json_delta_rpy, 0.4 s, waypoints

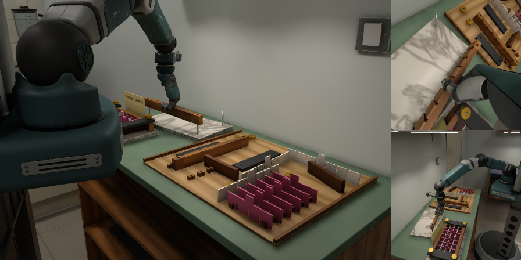R 365 595 918, -26 52 -81, 31 -75 -58, 0, tips 50 57 112, 19 45 117, 5 40 110. Base. Camera 108 -608 1254, 28 90 -33, 95 -30 -1

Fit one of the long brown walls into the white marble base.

{"arm": {"position": {"x": 0.5, "y": -0.5, "z": -2.8}, "rotation": {"roll": 0.1, "pitch": 0.0, "yaw": -0.2}, "thumb": {"thumb_x": -9.3, "thumb_y": 5.1, "thumb_z": -0.3}, "index": {"index_x": 0.4, "index_y": -5.1, "index_z": -3.0}, "middle": {"middle_x": 0.0, "middle_y": -0.1, "middle_z": -0.1}}}
